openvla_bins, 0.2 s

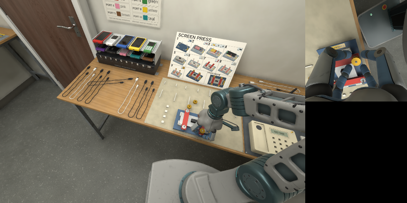R 254 147 681, 0 60 80, -98 14 -11, 40, tips 0 -30 157, 30 0 158, 0 30 158, -30 0 157. Base. Camera 690, 0 -60 -80

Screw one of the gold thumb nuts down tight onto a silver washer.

129 128 128 128 75 55 65 128 128 128 128 128 128 128 128 128 128 128 128 128 128 128
